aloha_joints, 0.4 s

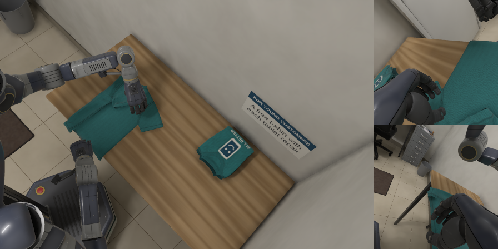R joints 48 37 -115 116 45 -53 -17, 239 71 862, 1 14 -99, 0 99 14, 23, tips 15 28 124, 21 66 125, 4 66 125, -13 66 121, -27 68 109. L joints 40 47 -51 67 72 -95 -83, 502 196 872, 0 0 -100, 9 100 0, 26, tips 15 -26 124, 21 -67 125, 4 -67 125, -13 -68 121, -28 -70 110. Torso joints 613. Base. Camera 352 -409 2163, 24 32 -92, 91 -40 10
[0.693, 0.817, -0.898, 1.172, 1.265, -1.664, -1.451, 0.27, 0.015, -0.026, 0.124, 0.021, -0.067, 0.125, 0.004, -0.067, 0.125, -0.013, -0.068, 0.121, -0.028, -0.070, 0.110, 0.842, 0.640, -2.003, 2.025, 0.778, -0.933, -0.294, 0.24, 0.015, 0.028, 0.124, 0.021, 0.066, 0.125, 0.004, 0.066, 0.125, -0.013, 0.066, 0.121, -0.027, 0.068, 0.109, 0.613, 0.000, 0.000, 0.000]

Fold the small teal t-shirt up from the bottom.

[0.674, 0.823, -0.895, 1.161, 1.266, -1.655, -1.444, 0.28, 0.015, -0.026, 0.124, 0.021, -0.067, 0.125, 0.004, -0.067, 0.125, -0.013, -0.068, 0.121, -0.027, -0.070, 0.110, 0.900, 0.662, -2.054, 2.026, 0.802, -0.872, -0.325, 0.50, 0.015, 0.015, 0.124, 0.021, 0.079, 0.125, 0.004, 0.080, 0.125, -0.013, 0.079, 0.121, -0.027, 0.081, 0.109, 0.613, 0.000, 0.000, 0.000]
